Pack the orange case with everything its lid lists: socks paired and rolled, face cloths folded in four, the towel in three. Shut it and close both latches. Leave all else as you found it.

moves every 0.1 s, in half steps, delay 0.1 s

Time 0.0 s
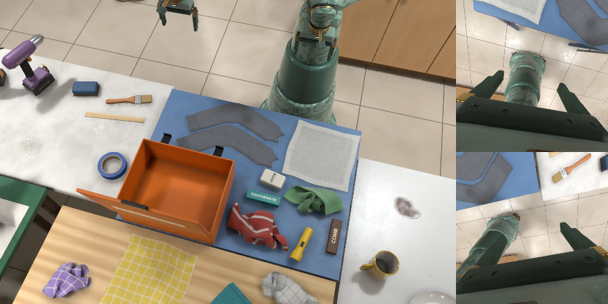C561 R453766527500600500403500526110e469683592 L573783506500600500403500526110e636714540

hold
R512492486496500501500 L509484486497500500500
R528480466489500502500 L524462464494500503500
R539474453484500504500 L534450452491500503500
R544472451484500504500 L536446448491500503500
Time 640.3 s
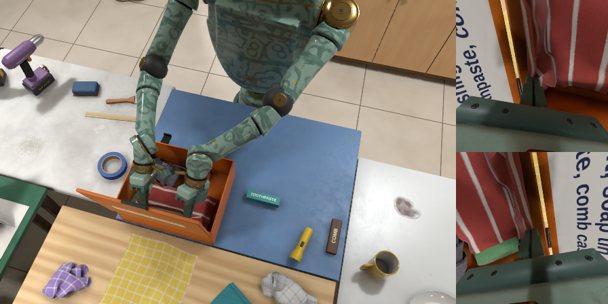C561 R426809371490580441478441423002e434761476 L462809360477580445552558563002e534747428

R505504517506500497500 L505506517510490505500
R505504520507500499500 L505506520510488505500
R506506521507500499500 L506506519510488505500
R506506521507500496500 L506506519510488505500
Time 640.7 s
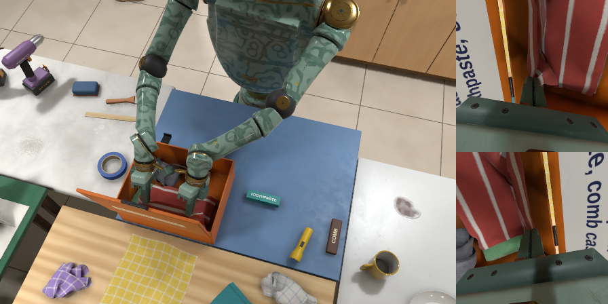C561 R427810375491583445477445420002e433762477 L463811364478583449545555570002e536748427

R505508523509500497500 L506506521510490505500
R506508524509500497500 L506508524511490503500
R508510526509500497500 L508512523513488505500
R506510524509500497500 L506510521511488503500
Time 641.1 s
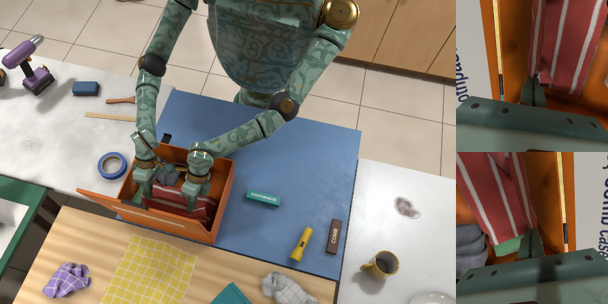C561 R429812380493586450476450417002e432764479 L465813368480587454537550578002e539750426

R504506516 L505504514507494502500
L500500506
hold
hold
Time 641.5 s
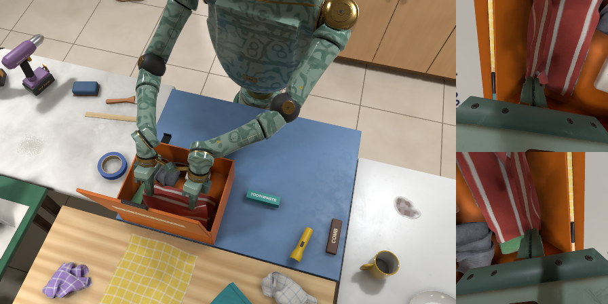C561 R429813382494588453475453415002e432765481 L465814371480588457533547582002e540752426

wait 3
R503504509503500500500 L503504509503496500500
R506508516504500499500 L505508517504494502500
R506508519504500499500 L506508519506492503500
R506508519504500499500 L508508517507492502500
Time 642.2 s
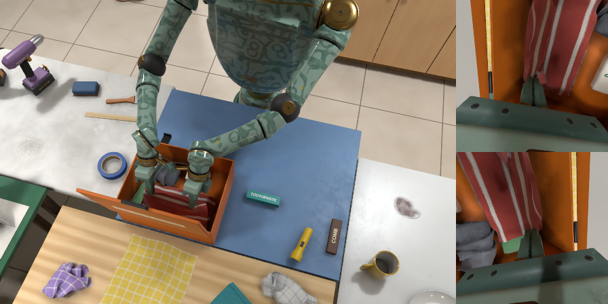C561 R430814384494589454475454415002e431766482 L466815373481589458531546583002e541753426

R505510517504500499500 L505508517507494502500e507502496
R504510519504500499500 L504508519506494500500
R504510519504500499500 L505508517506496500500
R504510516506500497500 L504510516
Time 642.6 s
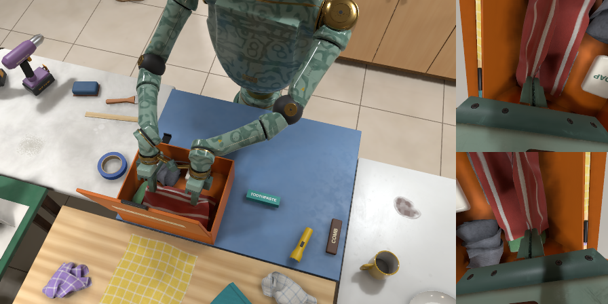C561 R431816388495590457475457413002e431767484 L467817376482590461526543587002e542754426

R505510514 L505512514504500499500
R505512514504500499500 L505512514506500497500
R504512516506500500500 L504510516504500499500
R505512517504500499500 L504510516504500499500
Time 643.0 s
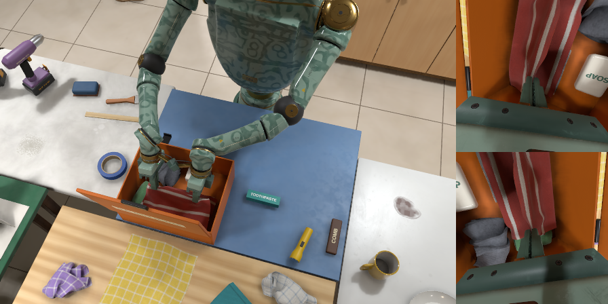C561 R432819391496592460474460412002e430769485 L468820379483592464526539588002e543755426

R506512516504500499500 L505510514504500499500
R504512513504500499500 L504512513504500499500
R504512513504500499500 L505512512504500499500
R502514514504500499500 L504512513504500499500
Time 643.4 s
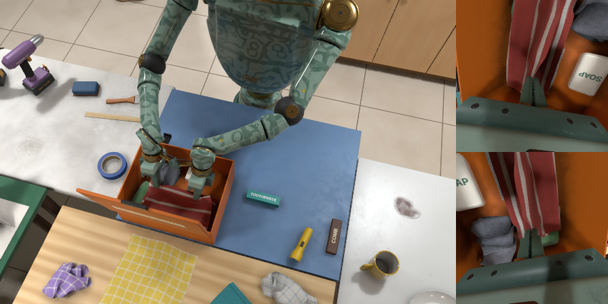C561 R433822394496593463474464410002e430770487 L468823383483593467526536589002e544757427

R504516516 L504514513
R505518514 L504516513
R503510509 L503510509
hold
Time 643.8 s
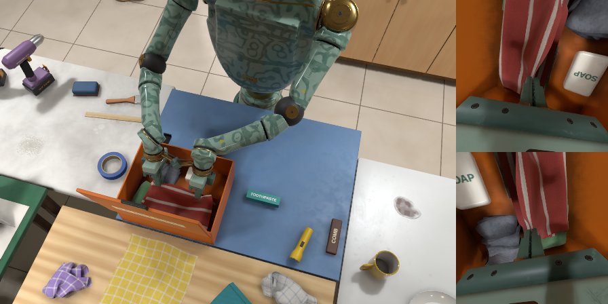C561 R434826397497594465474465410002e430772489 L469826385484594469527534590002e544759428

hold
R501500501500500500510 L501500501500500500510
R500500503500500500516 L501500504500500500516
R501500504
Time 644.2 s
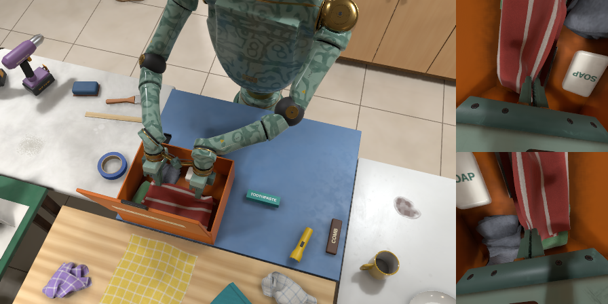C561 R434826397497594465474465410012e430772489 L469826386484594469527534590012e544759428

R501498504 L501498504
R501492507 L503492509
R504484510500500500504 L504484510500500500504
R504482510 L504480510
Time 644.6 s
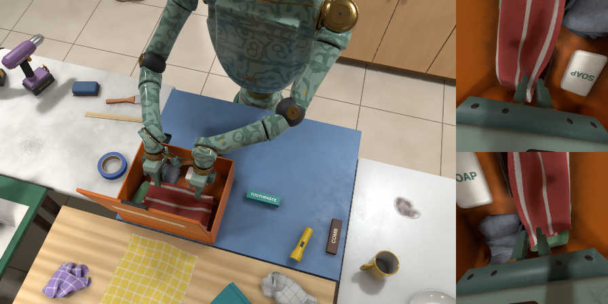C561 R434826399497594465474465410018e430772490 L470826387484594469527534590018e546760428

R504478510 L504478510
R504466510 L504468510
R502456511 L502454511
R502450511 L502448511
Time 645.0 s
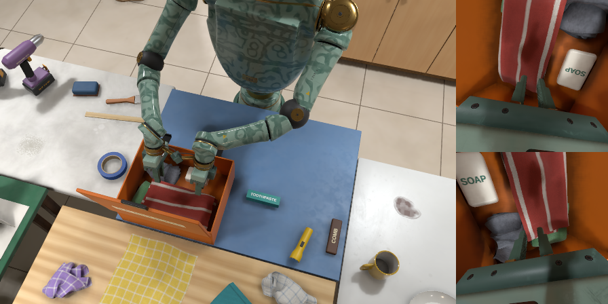C561 R434820401497594465474465410022e428772492 L470821389484594469527534590022e549760426

R504448510 L502448511
R504444507 L503446509e508480482
R501442507 L503442506
R501440507 L503440506
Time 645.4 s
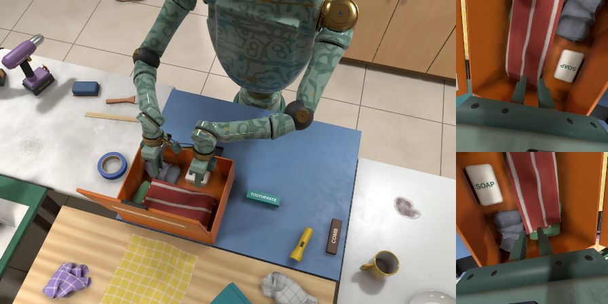C561 R435809403497594465474465410022e424770493 L471809391484594469527535590022e551757422

R503440506 L501440507
R503442506 L501442507
R503444506e495482488 L503444506
R501466504 L501466504
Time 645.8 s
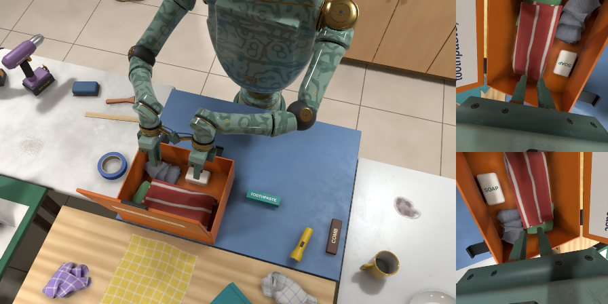C561 R435796404497594465474465410022e421766491 L471796392484594469526535590022e552752419

hold
R500500500 L500500500
hold
L506500500501500501504
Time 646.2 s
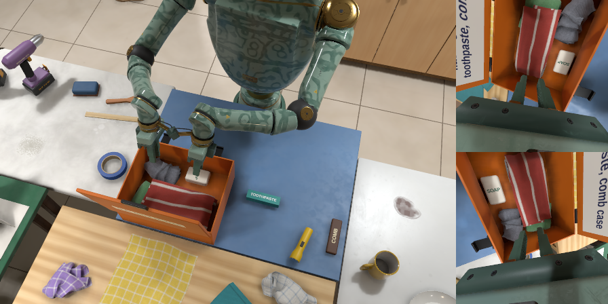C561 R435791405497594465474465410022e421764490 L471791393484594469527534590022e551750419

L534502498507500504500
L562506494511500506505
L574508489514500506500
L575508490515502508504
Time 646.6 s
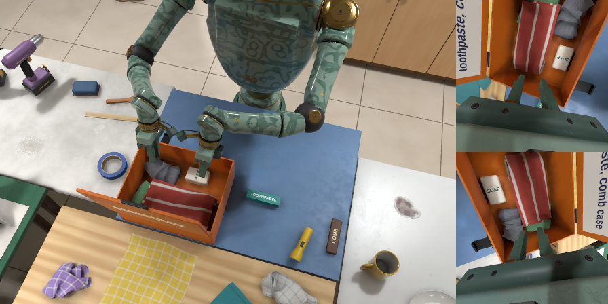C561 R435791405497594465474465410022e421764490 L478792392481595473526531592031e560752416

L574508491515502508500
L575508490517502506505
L575508490517502506500
L574510491514500506505
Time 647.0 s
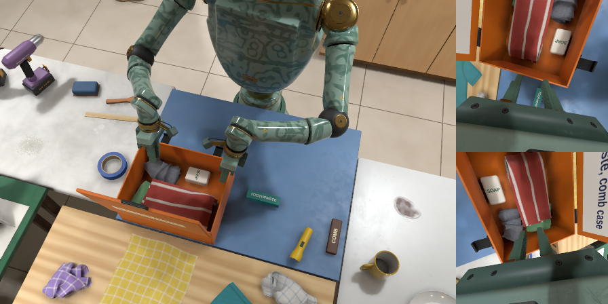C561 R435791405497594465474465410022e421764490 L495794390475596485525521594040e578755415

L564518492514500506500
L554524493513502505505
L551530493511500506500
L550532495511500506505
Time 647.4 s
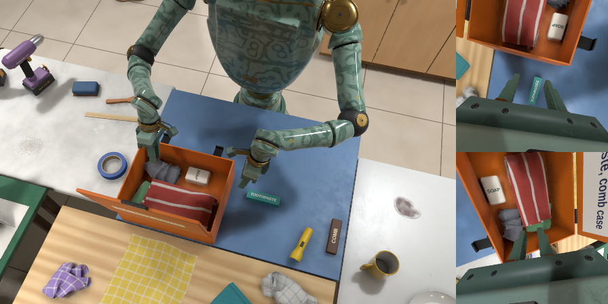C561 R436791405497594465474465410022e421764490 L509798388471596495525513596050e592757416

L551530493513502505500
L551530493513502505505
L550530495511500506500
L550532495511500506500
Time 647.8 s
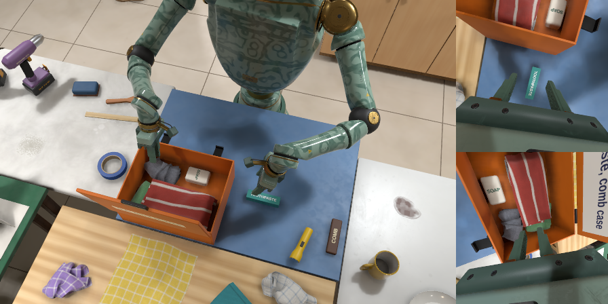C561 R435791405497594465474465410022e421764490 L521805386466594504526505597060e602759420

L541542497
L533552497
L530558497500500500500
L528556498
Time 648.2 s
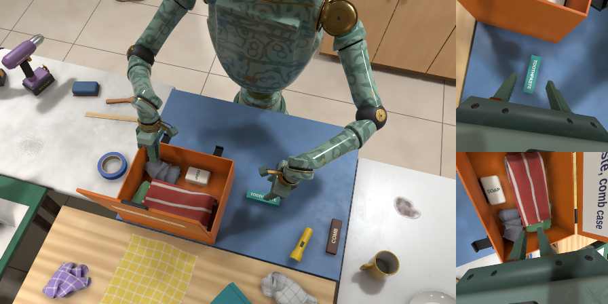C561 R436791405497594465474465410022e421764490 L530814385464593509526500597060e608762424

L517532501
hold
hold
hold
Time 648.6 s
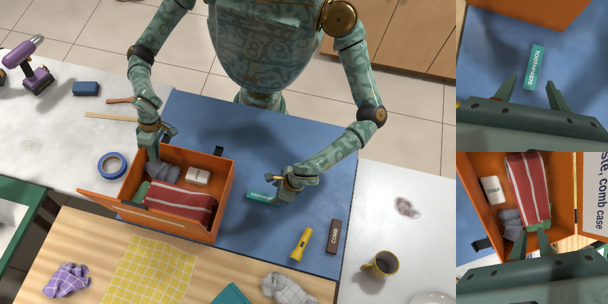C561 R436791405497594465474465410022e421764490 L534822385464593509526500597060e609764426

L500500500
hold
L494512503500500500496
L481536506500502500500
L476552509500502500495
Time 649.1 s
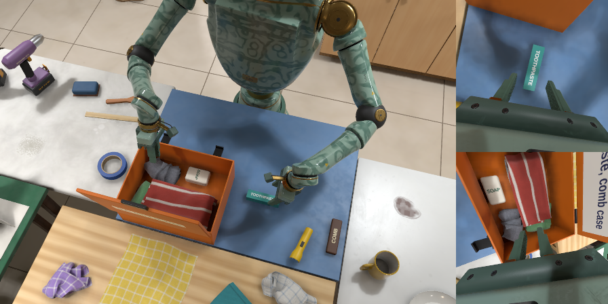C561 R436791405497594465474465410022e421764490 L533823385464593509526500597057e608765427

L474556510500502500500
L478548509500502500500
L486532505
L491522503500500500496
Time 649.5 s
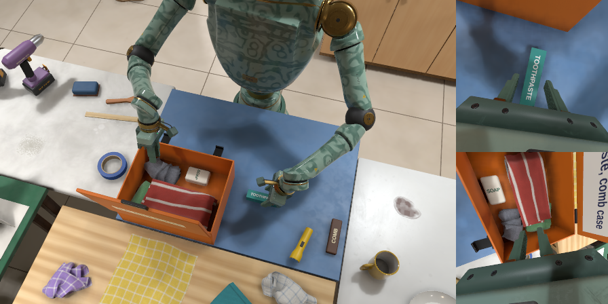C561 R435791405497594465474465410022e421764490 L528835387464593511528500596052e601770428

L491520503
L494514503
L497506503
hold
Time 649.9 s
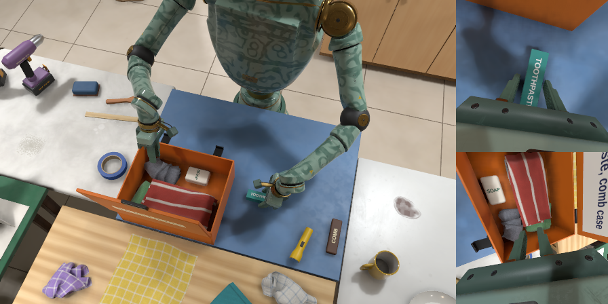C561 R435791405497594465474465410022e421764490 L526839388464593511528499596048e598772429

hold
hold
L500498500499500499497
L500498500499500499496
hold
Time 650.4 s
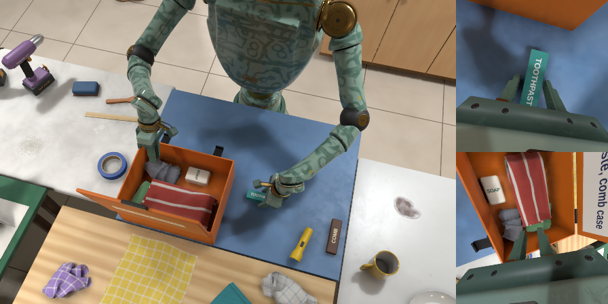C561 R435791405497594465474465410022e421764490 L526840388464593510528500596045e598772429

L501500501499500501497
hold
L500498500500500500497
L500498500
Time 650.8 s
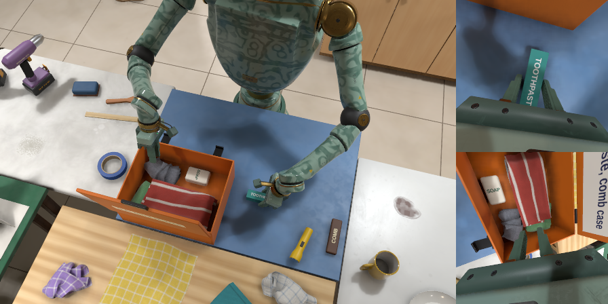C561 R435791405497594465474465410022e421764490 L526840388464593510528501596041e599772429

L500498500500500500497
hold
L501500501500500500497
hold
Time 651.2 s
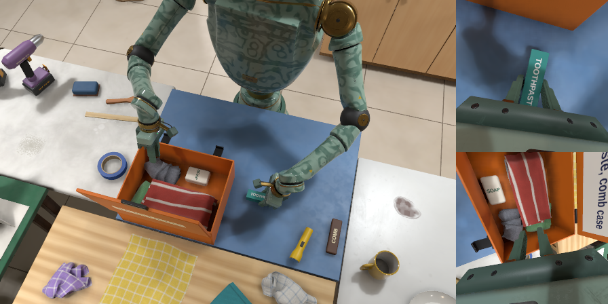C561 R435791405497594465474465410022e421764490 L526839387464593510528500596035e598772429

L499500501500500500497
hold
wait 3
L499486499500494500500
L499472496500488500500
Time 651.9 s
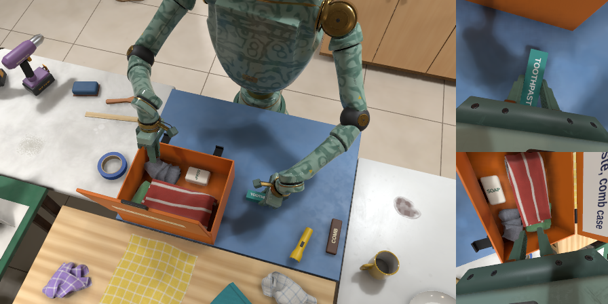C561 R435791405497594465474465410022e421764490 L526840388464593510528500596031e598772429

L499466496500486500500
L499466499501486501500
L499466496501486501500e510496499
L497466494500486500500
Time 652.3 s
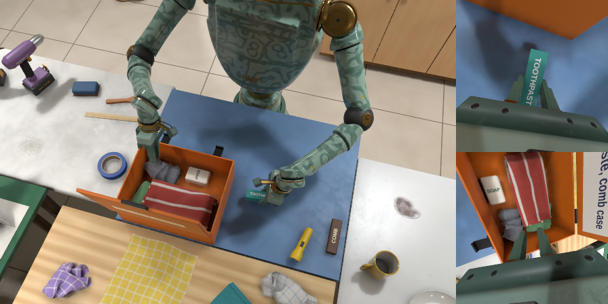C561 R435791405497594465474465410022e421764490 L525833387463593507518500598031e601770428

L493468493500478500500
L491470487500470500500
L491472484500468500500
L489472485500468500500
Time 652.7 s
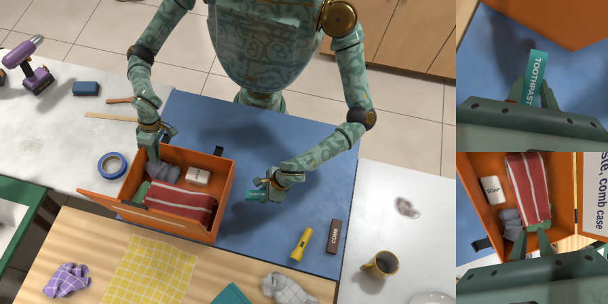C561 R435791405497594465474465410022e421764490 L524826385463593500501500600031e603769428

L489472485500468500500
L489472485500466500500
L489472485500466500500
L491472484500468500500
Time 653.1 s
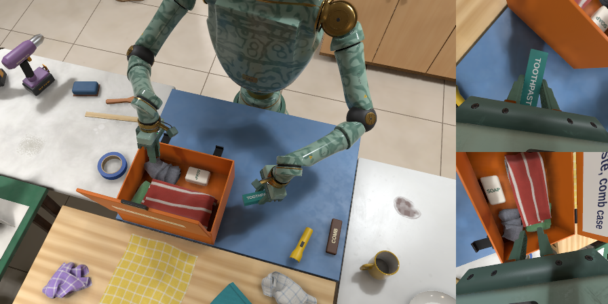C561 R435791405497594465474465410022e421764490 L522820381464593491475500597031e602768426

L492472486500468500500
L491472487499466501500
L491472487499466501500
L492470486500468500500
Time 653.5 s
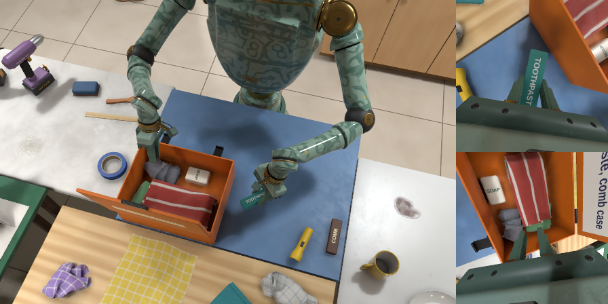C561 R435791405497594465474465410022e421764490 L520814378467593481451500587031e600767425

L492472486500468500500
L489474485500466500500
L486478485501466501500
L485482484500466500500
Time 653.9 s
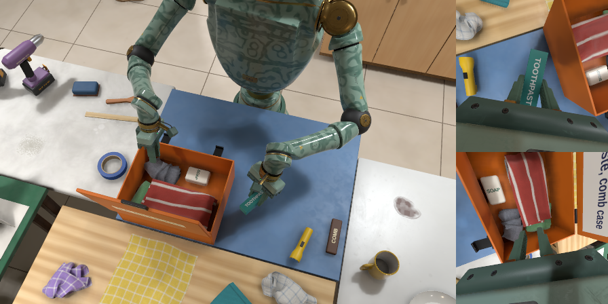C561 R435791405497594465474465410022e421764490 L517808374473593474430500572031e596765423

L484484482500464500500
L482486484500464500500
L482486484500466500500
L482486484500466500500
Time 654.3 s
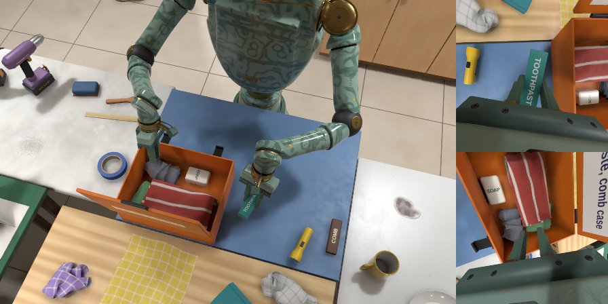C561 R435791405497594465474465410022e421764490 L514805370481593468414500550031e588765421

L482484484500464500500
L484484485500466500500
L484484485500466500500
L484486485500464500500
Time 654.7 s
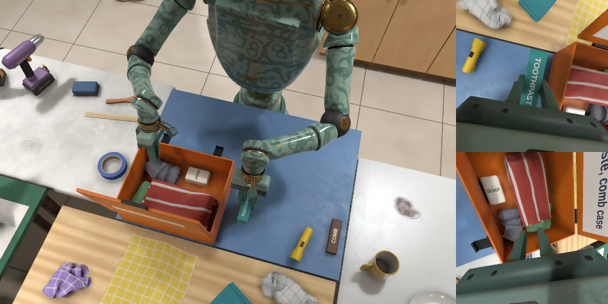C561 R435791405497594465474465410022e421764490 L510802366490593464403500526031e578763419

L482484487499464501500
L482484487500466500500
L484484485500466500500
L485486487500468500500
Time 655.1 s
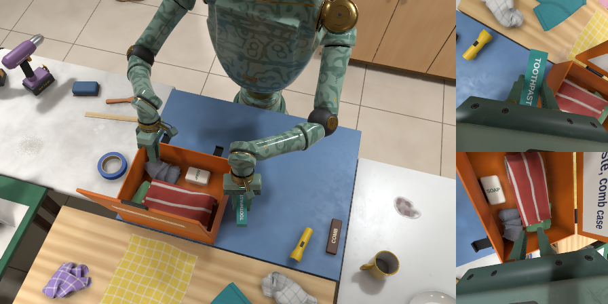C561 R435791405497594465474465410022e421764490 L506798363501593463400500498031e568760419

L490490493499480499500
hold
hold
hold
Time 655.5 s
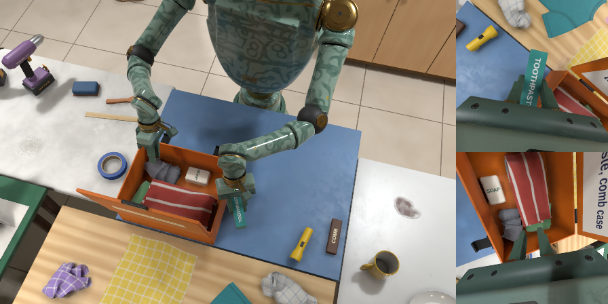C561 R435791405497594465474465410022e421764490 L503797361507593463402501482031e561757419

hold
B500500499
B500500492
B500500479
